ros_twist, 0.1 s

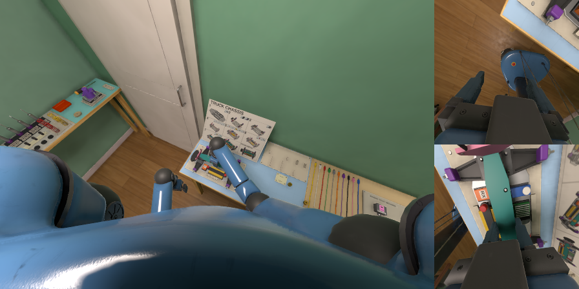R 440 44 899, 0 0 -100, 94 -35 0, 37. L 255 250 904, 0 0 -100, 0 -100 0, 94. Base. Camera 96 7 1727, 49 5 -87, 11 -99 0

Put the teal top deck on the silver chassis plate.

right_twist: {linear: {x: 0.005, y: 0.000, z: -0.013}, angular: {x: 0.00, y: 0.00, z: 0.00}}
right_gripper: {position: 0.028}
left_twist: {linear: {x: 0.000, y: 0.000, z: 0.000}, angular: {x: 0.00, y: 0.00, z: 0.00}}
left_gripper: {position: 0.094}
cmd_vel: {linear: {x: 0.000, y: 0.000}, angular: {z: 0.00}}
